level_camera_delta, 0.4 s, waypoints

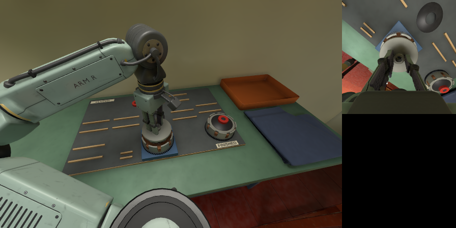R -50 336 280, 0 100 0, 57 0 82, 28. Base. Camera 1313, 0 71 70, 100 0 0

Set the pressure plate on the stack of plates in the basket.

R500510500500500500491 B500500500
